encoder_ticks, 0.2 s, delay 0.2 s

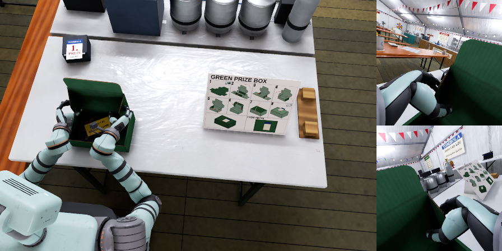R joints 31 9 -30 117 -1 -100 149, 553 -89 959, 79 42 -44, 47 -88 -1, 44, tips 13 14 104, 17 72 105, 3 68 105. L joints 31 10 -30 117 0 -100 149, 555 85 959, 78 -44 -44, -49 -87 1, 44, tips 12 -13 104, 17 -72 104, 3 -68 104. Torso joints 225. Base. Camera 8 -403 2111, 40 2 -91, 9 -100 2
2399,2155,1708,3383,2032,905,3749,44,13,14,104,17,72,105,3,68,105,2405,2161,1710,3381,2049,916,3739,44,12,-13,104,17,-72,104,3,-68,104,225,0,0,2048

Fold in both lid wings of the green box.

2363,2351,1766,3457,2219,1082,3650,59,13,6,104,18,77,105,4,74,105,2370,2352,1771,3448,2237,1099,3629,60,13,-5,104,17,-80,104,3,-74,105,225,0,0,2048
